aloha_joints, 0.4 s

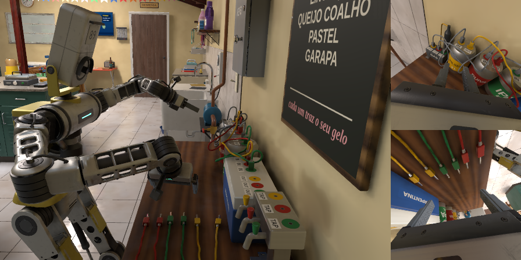R joints 80 59 -74 89 -62 78 -60, 480 -215 131, 1 63 -78, -100 4 2, 110. L joints 113 68 -99 132 43 -94 89, 474 328 254, 77 42 -48, 49 -87 1, 32. Torso joints 409. Base. Camera 619 -1019 553, -10 95 -28, 99 11 2
[1.972, 1.182, -1.725, 2.307, 0.752, -1.647, 1.557, 0.29, 1.397, 1.026, -1.290, 1.552, -1.076, 1.362, -1.045, 1.00, 0.409, 0.000, 0.000, 0.000]

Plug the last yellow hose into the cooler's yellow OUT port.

[1.973, 1.182, -1.724, 2.306, 0.754, -1.648, 1.555, 0.29, 1.425, 1.012, -1.310, 1.543, -1.120, 1.398, -1.067, 1.00, 0.408, 0.000, 0.000, 0.000]
